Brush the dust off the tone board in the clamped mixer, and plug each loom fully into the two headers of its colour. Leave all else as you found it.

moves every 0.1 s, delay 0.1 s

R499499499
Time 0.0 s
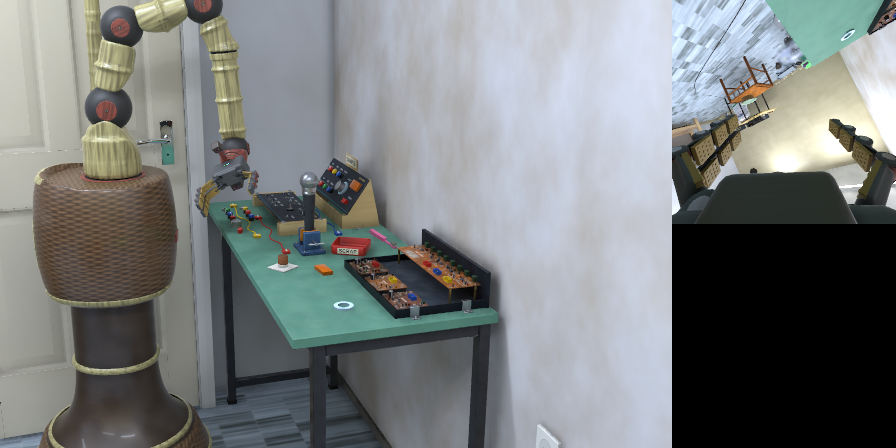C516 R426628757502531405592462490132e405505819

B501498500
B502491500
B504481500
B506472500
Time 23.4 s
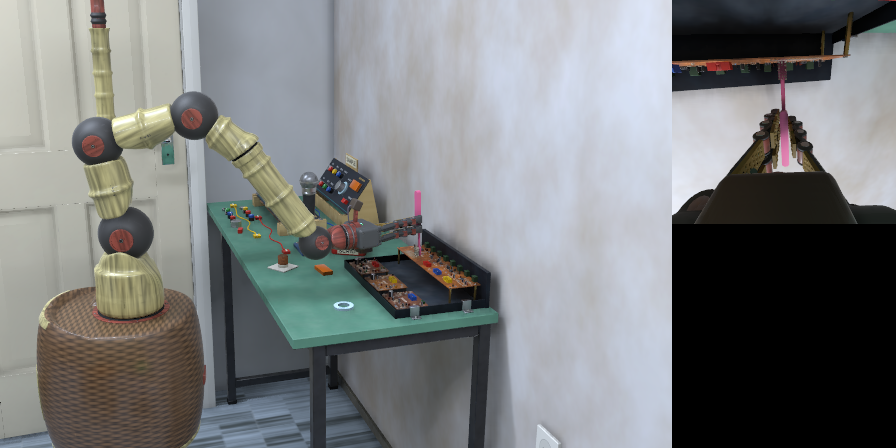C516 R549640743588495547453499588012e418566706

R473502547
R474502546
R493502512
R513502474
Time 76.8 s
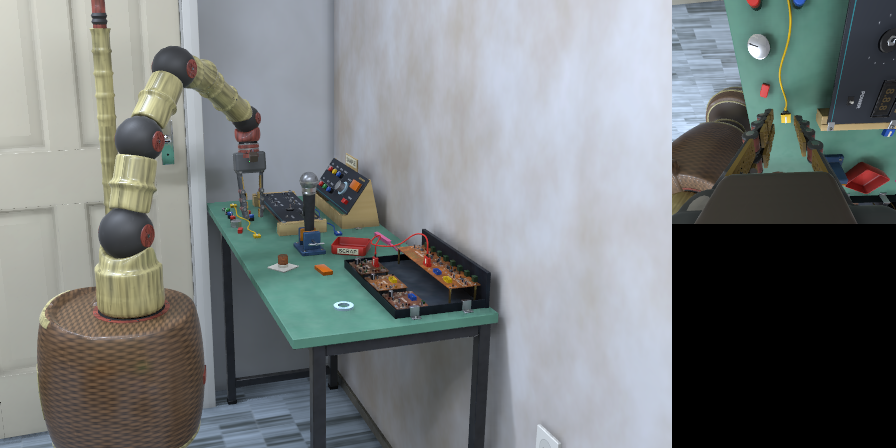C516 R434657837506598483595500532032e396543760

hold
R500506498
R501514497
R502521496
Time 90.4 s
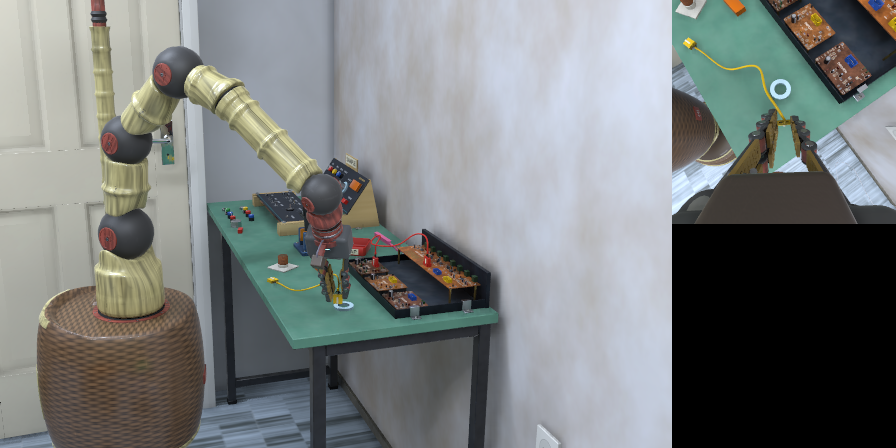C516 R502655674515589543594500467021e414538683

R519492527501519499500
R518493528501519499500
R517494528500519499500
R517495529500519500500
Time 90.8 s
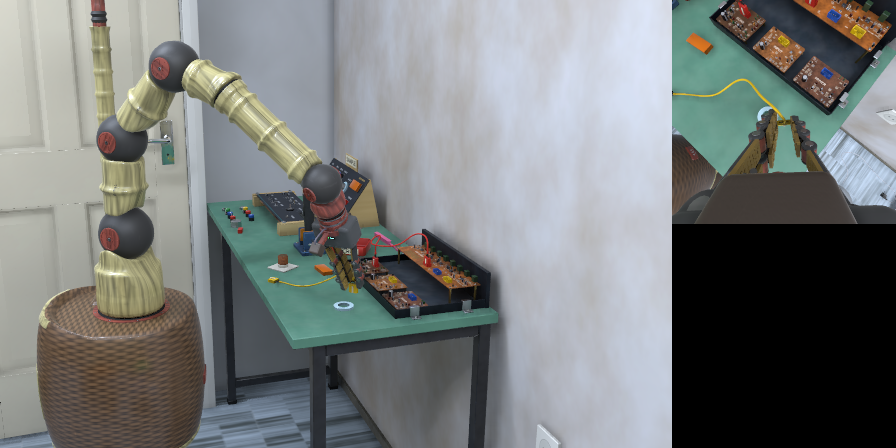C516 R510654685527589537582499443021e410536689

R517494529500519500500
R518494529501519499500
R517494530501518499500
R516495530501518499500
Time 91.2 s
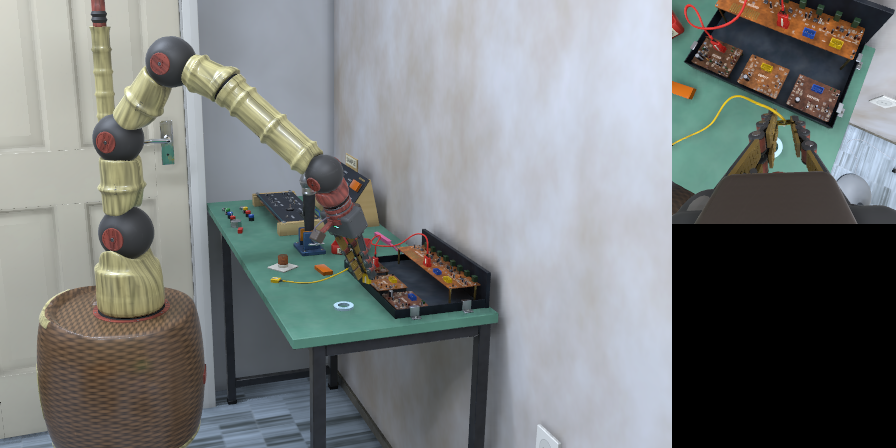C516 R516652695535589530566500425021e408534695

R517496530500519499500
R516497530500519499500
R516497531501518499500
R516498531501517500500
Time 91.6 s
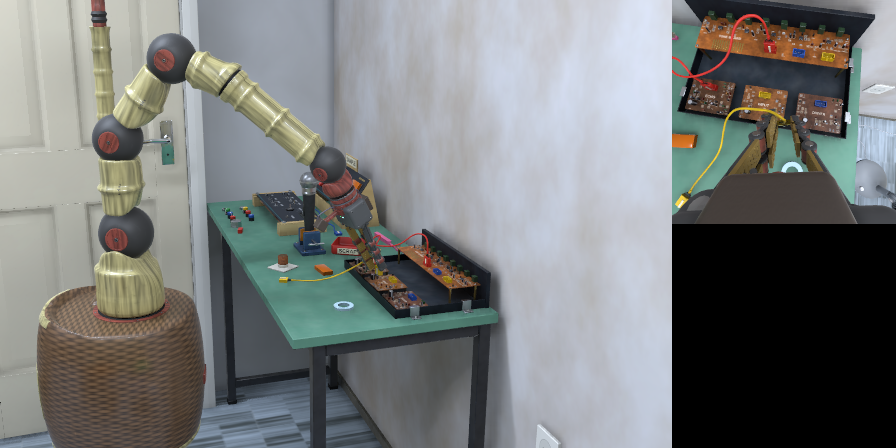C516 R524652708542588520544499410020e408533701

R515501530501514500500
R515503528501511499500
R512504522501507499500
R508503516501504500500
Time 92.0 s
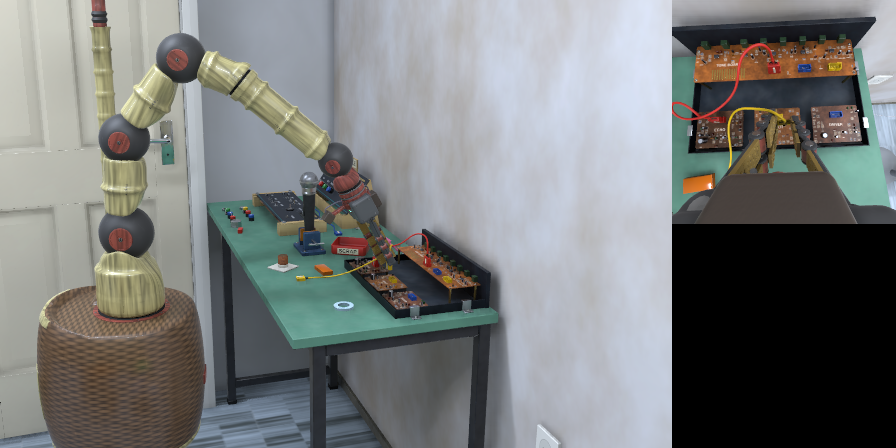C516 R530653719545588513528499404020e413533706

R504502508
hold
hold
hold
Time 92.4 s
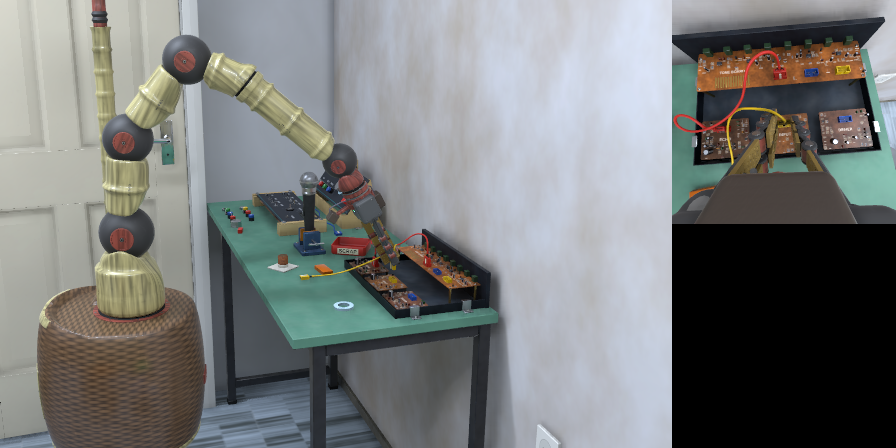C516 R531654722545588513527500404020e414534707

hold
hold
hold
R499499499
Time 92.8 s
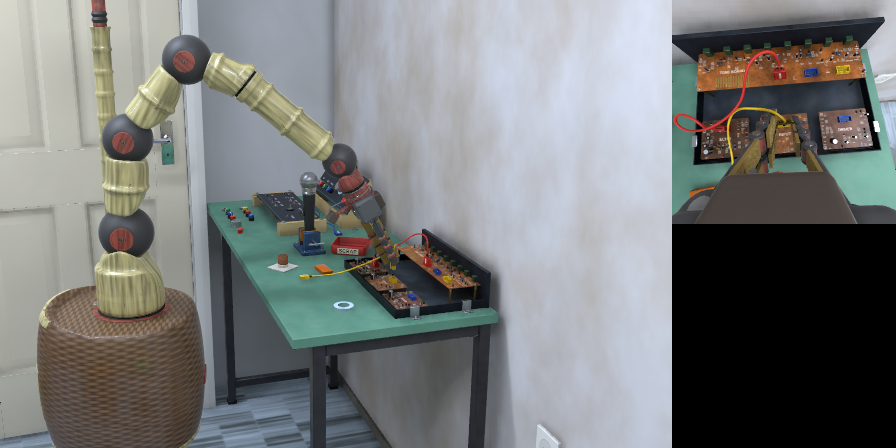C516 R531654722545588513527500404020e414534707

hold
hold
R498504500500500499500
R498510500499500499500
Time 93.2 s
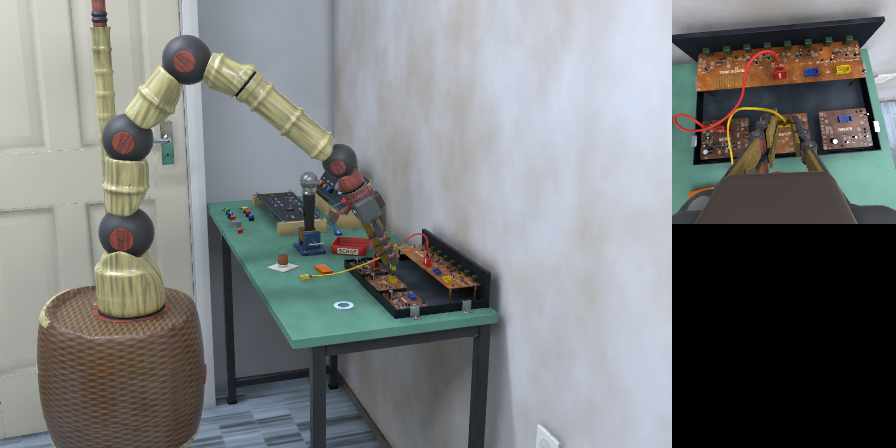C516 R531655722545588513527500404020e414534707

R498512500
R498509499
R498505499
R499502499
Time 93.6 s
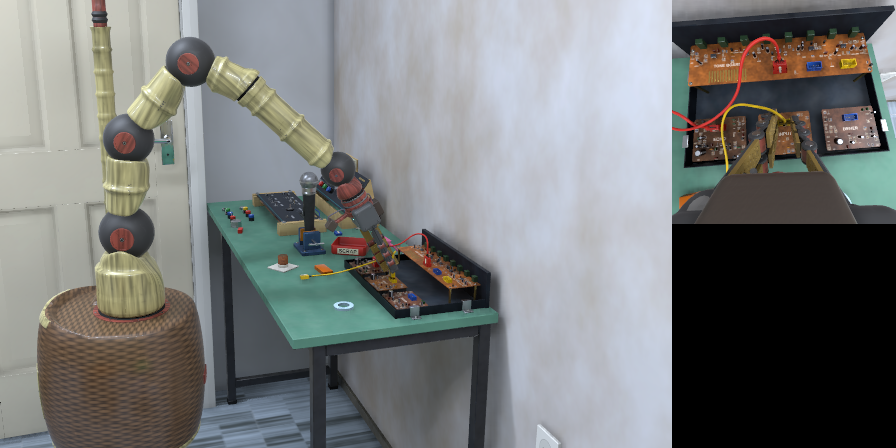C516 R531660722546588512527499404020e416535707

R501502500
R502503500
R501503500
R499504499
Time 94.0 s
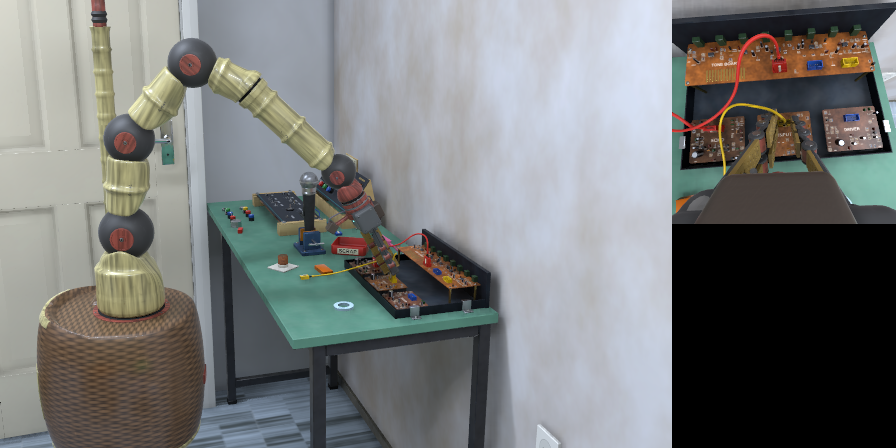C516 R531660722546588512527499404020e417536707

R498508499
R498513499
R497518499
R496521499
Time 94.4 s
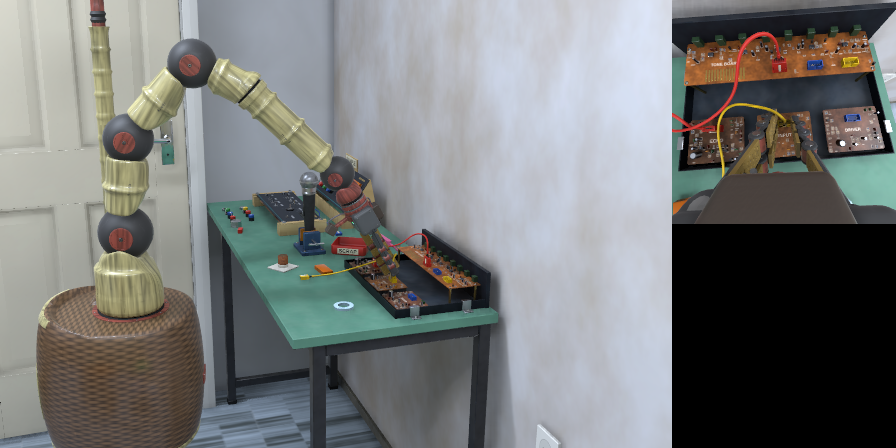C516 R531662722547587512527498404021e418536707

R496520499
R496515499
hold
hold
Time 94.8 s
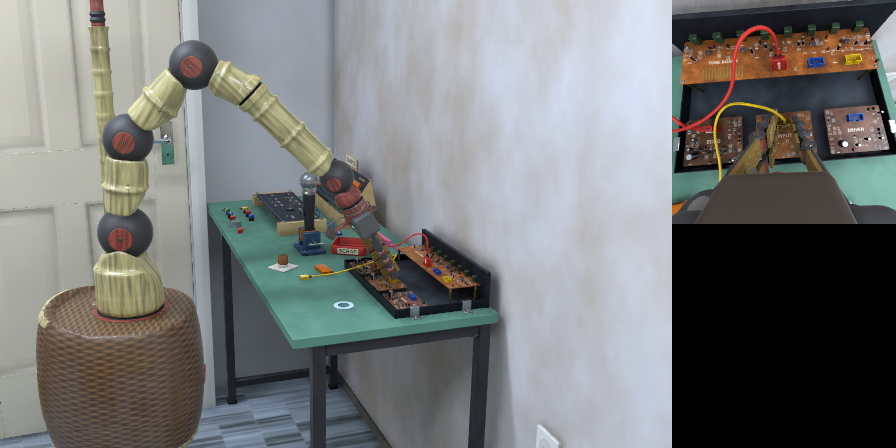C516 R531663722547587513527499404020e419537707

hold
R497506499
R498499500499500502512
R498497500
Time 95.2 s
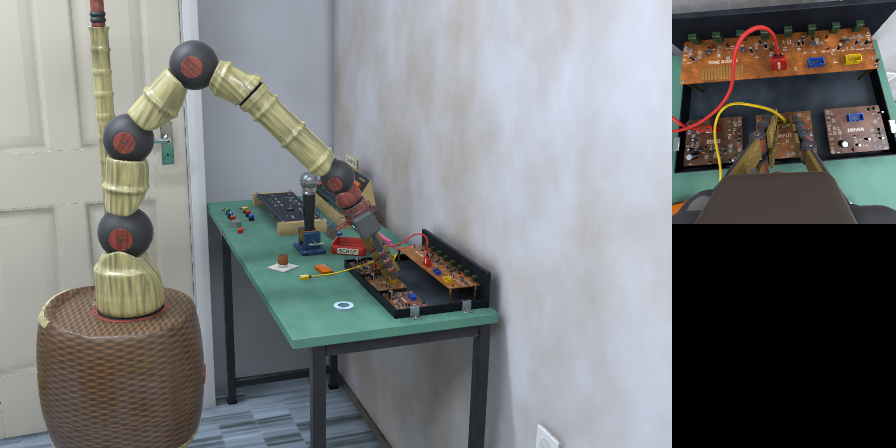C516 R531663722546588512527499404019e419537707

hold
R498497499
hold
hold
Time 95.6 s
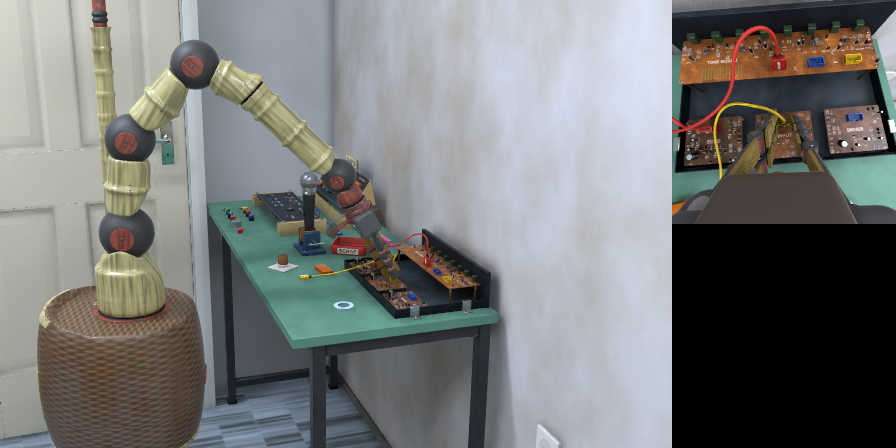C516 R531663722546588512527499404030e418537707

hold
hold
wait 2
R495492499500500502500
R490485499499501505500
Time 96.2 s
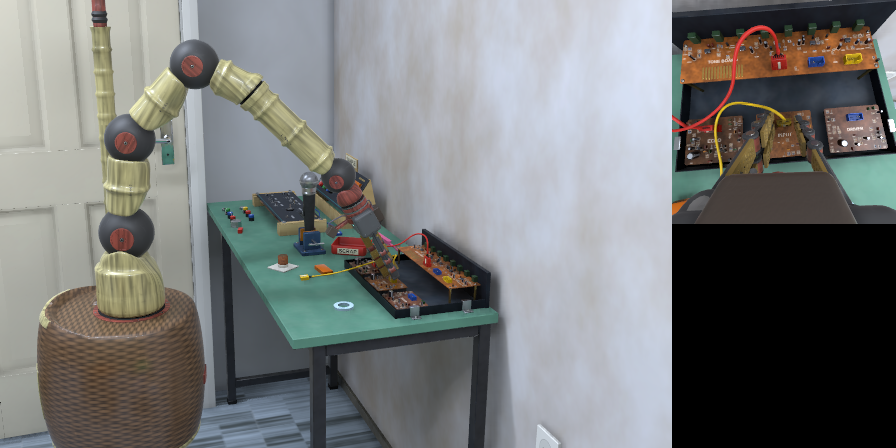C516 R530662722545589512527499404032e418536707

R482478500499502508500
R473476501498503511500
R463476502498503513500
R457479503497503515500
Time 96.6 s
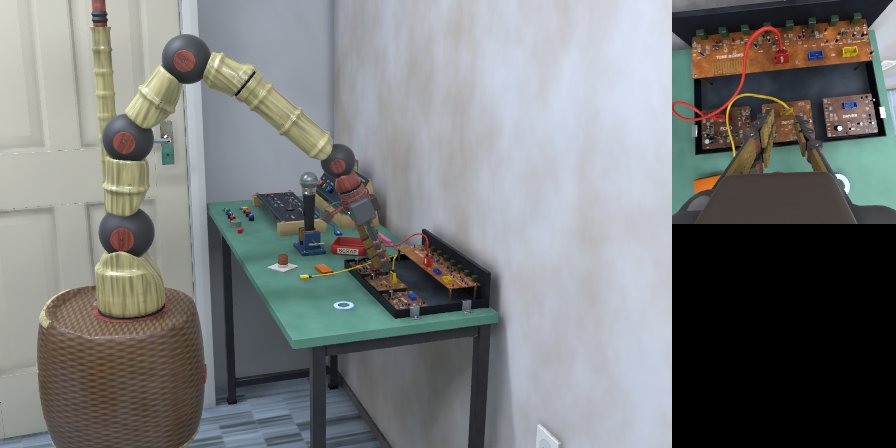C516 R523654722535593509524500403032e410532707

R453481505497503515500
R452482506497504515500
R454486509498504516500
R457491513498504516500
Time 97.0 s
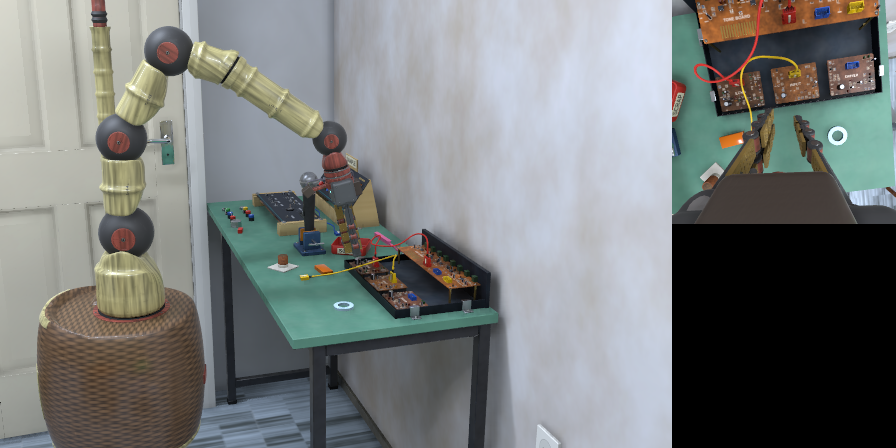C516 R503647724516599503520500402032e402528708

R464500520498503516500
R469508526498503515500
R477517527498503514500
R483522523498503513500
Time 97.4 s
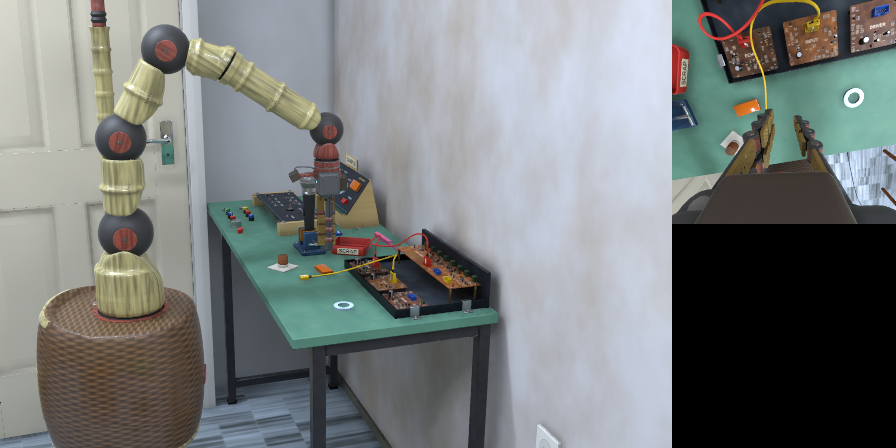C516 R490648733495600499515500401032e406530712

R489522515499502510500
R493517508500501506500
R496509503500501503500
hold
